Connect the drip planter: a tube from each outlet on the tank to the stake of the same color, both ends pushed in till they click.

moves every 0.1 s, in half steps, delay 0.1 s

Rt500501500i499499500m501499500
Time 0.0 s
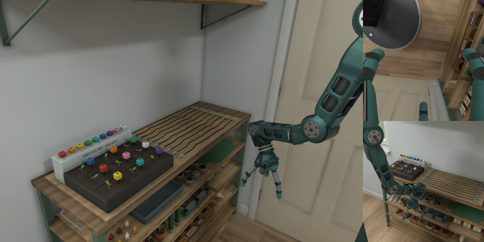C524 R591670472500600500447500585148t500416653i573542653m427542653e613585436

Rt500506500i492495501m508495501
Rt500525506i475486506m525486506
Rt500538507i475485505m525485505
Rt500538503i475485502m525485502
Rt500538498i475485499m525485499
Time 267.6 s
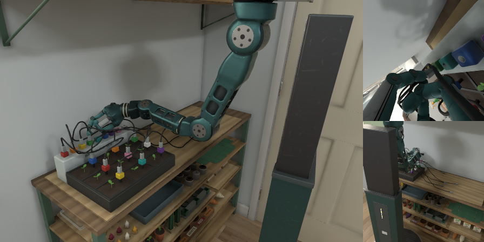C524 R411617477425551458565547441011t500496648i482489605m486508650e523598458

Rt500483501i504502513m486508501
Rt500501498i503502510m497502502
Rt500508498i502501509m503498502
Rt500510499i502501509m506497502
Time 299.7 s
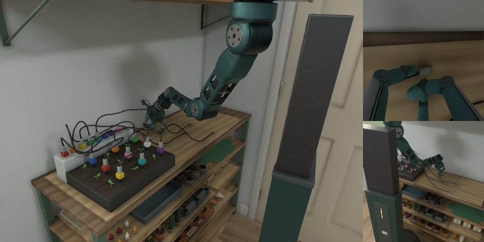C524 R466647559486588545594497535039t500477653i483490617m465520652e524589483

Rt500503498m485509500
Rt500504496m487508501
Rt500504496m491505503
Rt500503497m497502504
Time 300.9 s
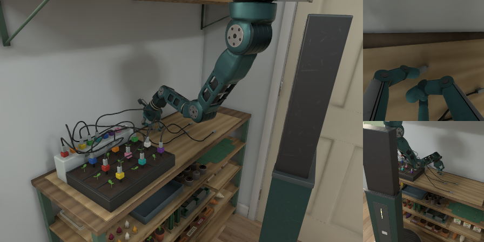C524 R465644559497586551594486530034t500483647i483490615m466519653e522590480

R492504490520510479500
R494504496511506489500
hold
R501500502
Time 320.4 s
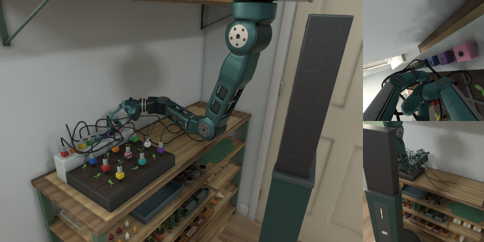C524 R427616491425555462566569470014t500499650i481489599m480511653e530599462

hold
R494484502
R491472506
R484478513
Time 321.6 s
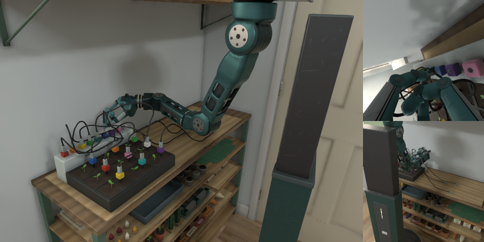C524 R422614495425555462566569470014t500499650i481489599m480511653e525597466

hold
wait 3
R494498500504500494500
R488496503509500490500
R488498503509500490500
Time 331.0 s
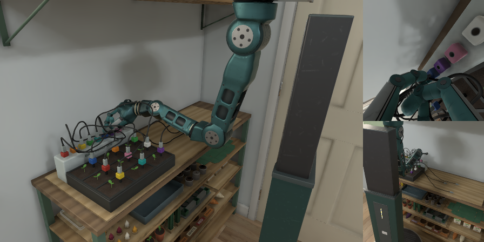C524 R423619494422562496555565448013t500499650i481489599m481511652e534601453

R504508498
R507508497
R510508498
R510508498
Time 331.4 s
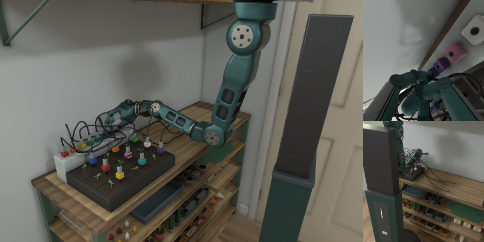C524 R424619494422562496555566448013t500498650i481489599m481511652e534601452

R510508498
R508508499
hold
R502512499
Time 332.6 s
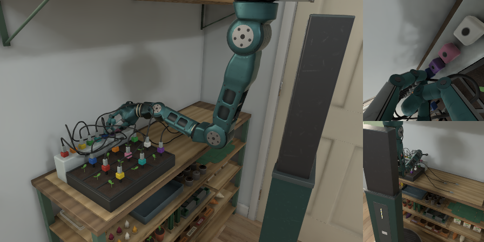C524 R425621494422562496554566448013t500498651i481489599m482510652e535602452

hold
hold
hold
hold
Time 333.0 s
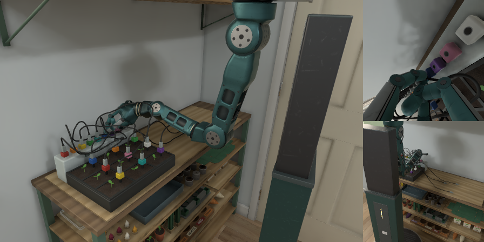C524 R425620494423563496556565448013t500498651i481489599m482510652e535602452

Rt500477508m495503500
Rt500479504m491505500
Rt500482502m487508501
Rt500482500m492504501
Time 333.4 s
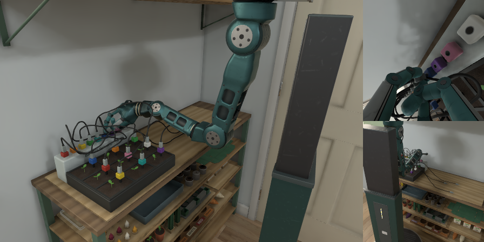C524 R424619494422563496555565448024t500483656i481489599m481511651e535602452

Rt500494498m500500501
Rt500502497m504498501
Rt500509496
Rt500509496m502499500
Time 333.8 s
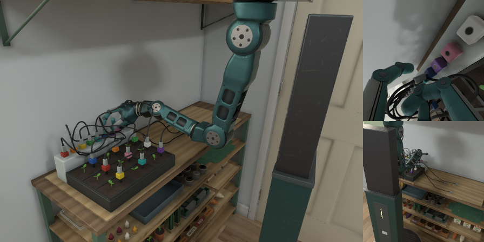C524 R424620494422563496555565448035t500473653i481489599m476514653e535602452

Rt500507496
R500500500t500504497
hold
hold
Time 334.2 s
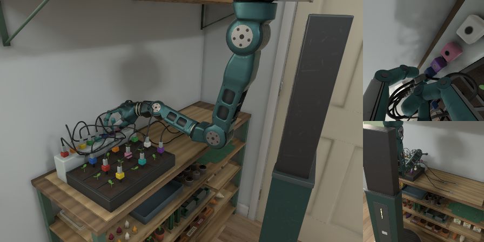C524 R424620494422563496555565448026t500483648i481489599m478513653e535602452

R497496499489492500500
R494490496477482501500
R490486496466476501500
R488484496461474501500
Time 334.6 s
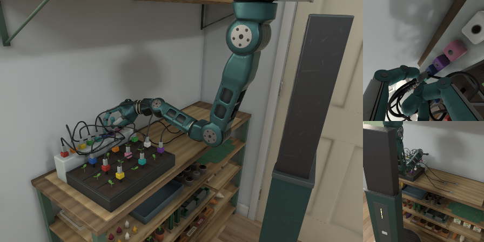C524 R424619493423562486559561446026t500483648i481489599m478513652e533601454

R490486497465476499500
R493490499474482500500
R497494499487490501500
hold
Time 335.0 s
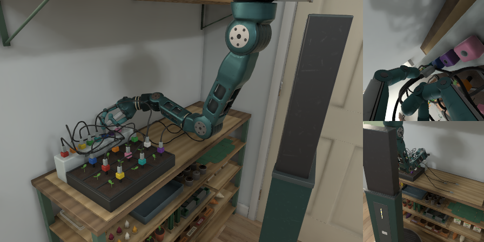C524 R422616492428555458568546444026t500483648i481489599m478513652e526598463

hold
hold
Rt500502500m502499500
R498502501t500522495m515492497
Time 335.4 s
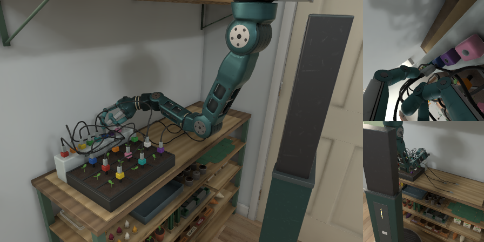C524 R422616492428555457569547444026t500483648i481489599m478513652e525598463

Rt500521495m521488488
Rt500515496m521488487
Rt500518489m520488486
Rt500522484m520488486
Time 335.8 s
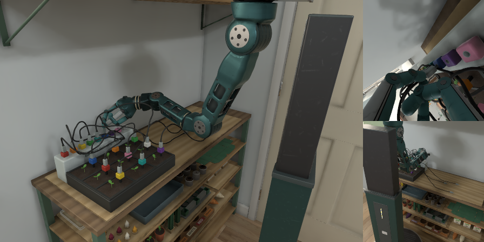C524 R422615492428554457568547444010t500497647i481489599m487507650e525597464

hold
hold
Rm520488486
hold
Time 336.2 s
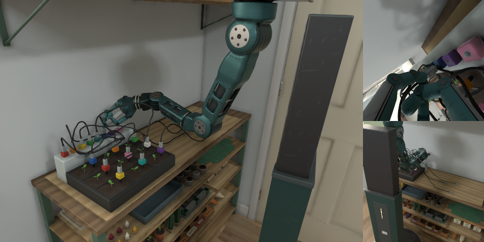C524 R422615492427554458568547444008t500499647i481489599m487507650e525597464

hold
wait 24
R501510497499504498500
R501512497499510498500
R502516495498514496500
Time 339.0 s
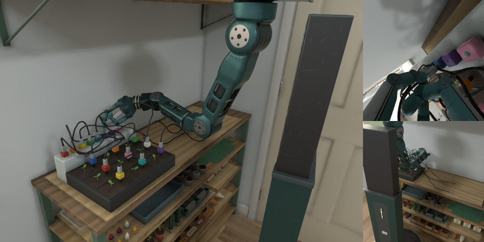C524 R422615492427554458567547443008t500499647i481489599m487507650e525598463

R502520495498514496500
R502524495499510498500
R502526495499506498500
R500526496500502496500
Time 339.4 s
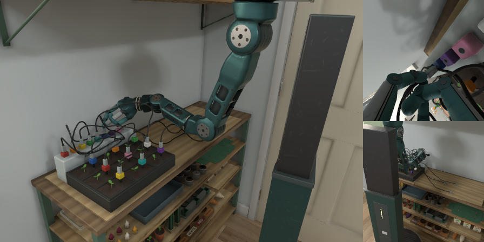C524 R422615492423553465561547437009t500499647i481489599m487507650e528599460

R500524494
hold
hold
hold
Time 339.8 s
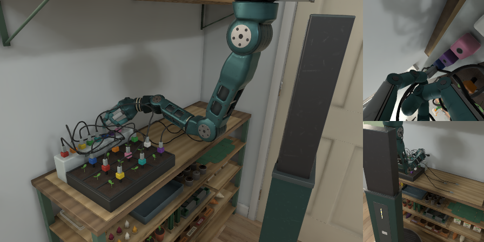C524 R422616493422553466560548436009t500499647i481489599m487507650e528599460

hold
hold
hold
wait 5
R501526491
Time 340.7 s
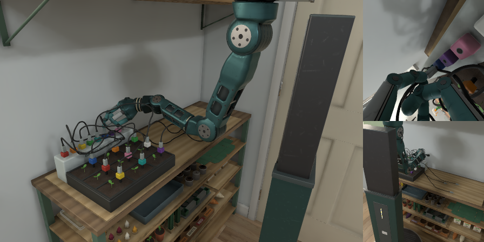C524 R422616493422553466560548436009t500499647i481489599m487507650e528599460

hold
R503528492
R504530494
R502532495
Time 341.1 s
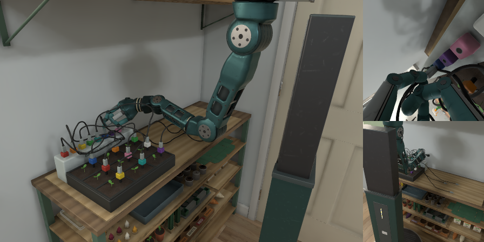C524 R422616492422553466560548436009t500499647i481489599m487507650e529599459

R500534496
R498534496
R497534497
R494534496
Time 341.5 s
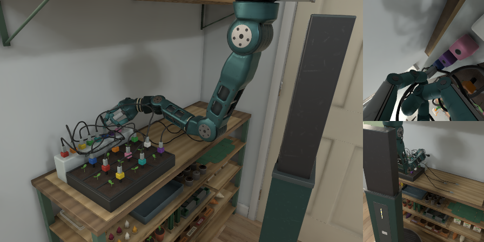C524 R422616493422552466560548436009t500499647i481489599m487507650e528599460

R495532493
R495532489
hold
R499532487
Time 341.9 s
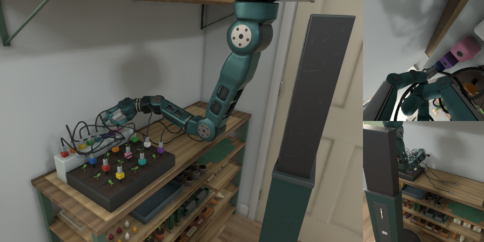C524 R422616493422553467560548436009t500499647i481489599m487508650e528599460

R501532487
hold
R501532491
hold
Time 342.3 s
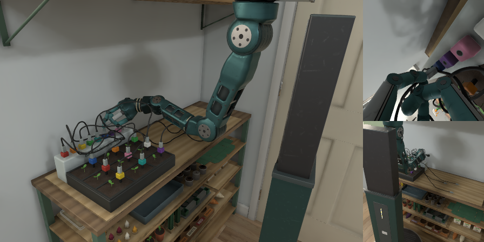C524 R422616493422553467560548436009t500499647i481489599m487508650e528599460

hold
hold
hold
R502532488
R502536488
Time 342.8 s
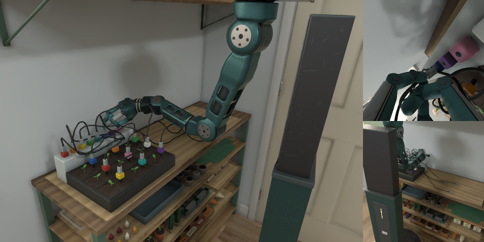C524 R422616493422553467560548436009t500499647i481489599m487508650e528599460

R502540488
R502544488
hold
hold
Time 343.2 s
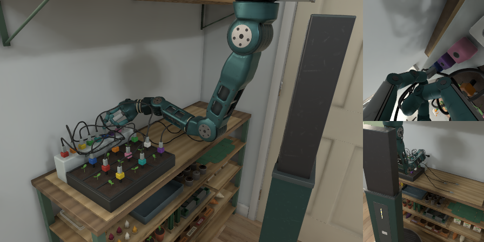C524 R422617493421552467559548436009t500498647i481489599m487508650e528599460

hold
R499532492
R497524493
R497516493
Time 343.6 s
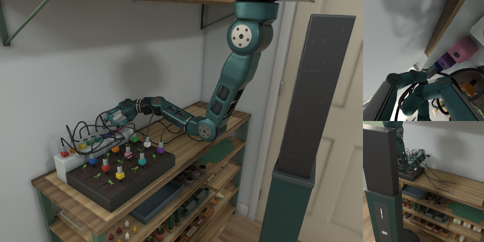C524 R422617493422553467560548436009t500499647i481489599m487508650e528599460

R498510494
R498502494
R500496494
hold
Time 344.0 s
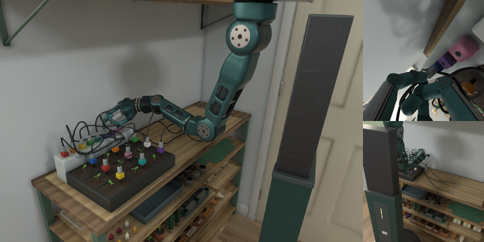C524 R422617493423554466561547436008t500499647i481489599m487507650e528599460

R500498496
hold
hold
Rt500484505i503502513m490506499
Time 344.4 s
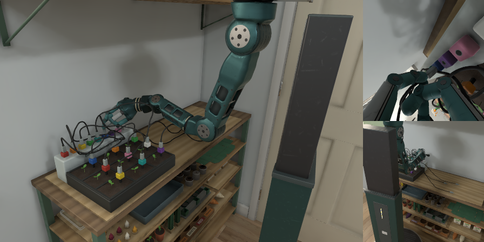C524 R422617493424555466561546436008t500499647i481489599m487507650e528599460

Rt500478506i504503515m489507499
Rt500482502i504502514m488507499
Rt500491501i503502512m495503503
Rt500504498i502501510m502499504
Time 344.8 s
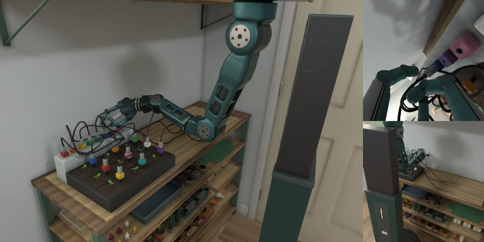C524 R422616492424555466562546436025t500481651i485491613m478513648e528599460

Rt500508498i502501509m504497503
Rt500508498i502501509
Rt500505499i503502509
Rm502499500
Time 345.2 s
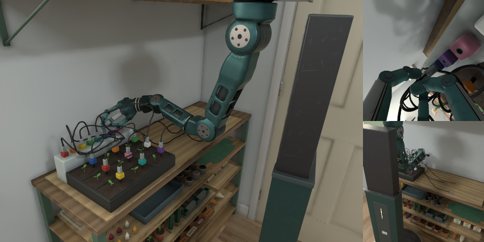C524 R422616492424555466562546436017t500488648i488493627m480512652e528599460

hold
hold
R518486508508504503500i500500501
R539472516517506504500
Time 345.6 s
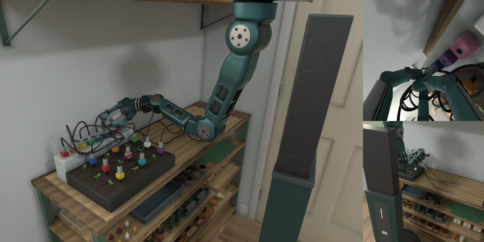C524 R422616492424555466562546436013t500489648i489494631m481511652e528599460

R561466523529508501500t500498501
R573462526537510500500t500497503
R571450527545510499500t500497503
R558438522549508497500t500497503
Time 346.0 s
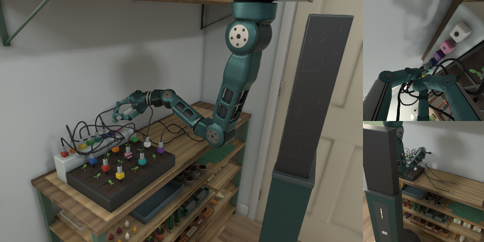C524 R435608498421559485557561445015t500487650i489494632m482511652e536602454

R540426514553504498500t500497502
R522422506553500498500
R510430503542500498500
R503446501530500499500
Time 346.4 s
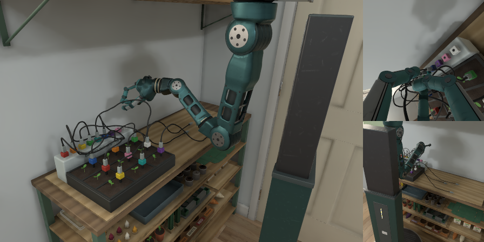C524 R443593502422561511556577470017t500484653i489494632m482511652e541602451

R500472500517498500500
R500492500
hold
hold
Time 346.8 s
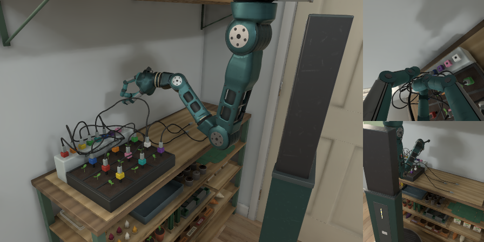C524 R443587502422560517557580479017t500484653i489494632m482511652e540602451

hold
hold
R524494512507506497500
R552486526517514495500
R575480536525518492500
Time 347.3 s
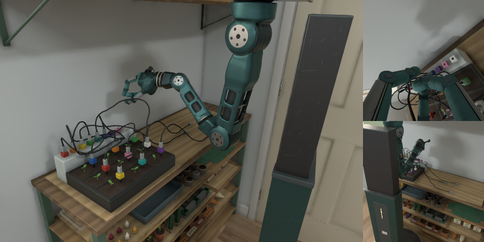C524 R447587504423560521557580480017t500484653i489494632m482511652e541602451

R586482542529520491500
R592486545529522486500
R592494547527524482500
R591502549524526479500
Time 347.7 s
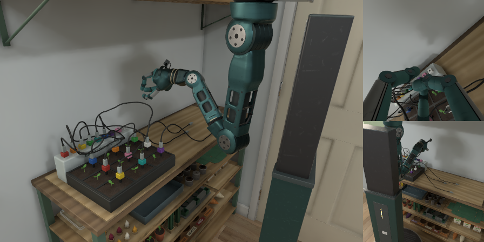C524 R466583514433559544561578487017t500484653i489494632m482511652e547603446

R591510547521526476500
R591516547519524473500
R589524548516522470500
R586532547512522467500
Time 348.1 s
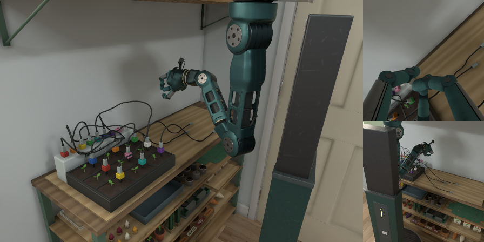C524 R486585525453561564572568487017t500484653i489494632m482511652e550603440

R585540545510522466500
R581546545505518465500
R578552544503516464500
R576556543500514463500
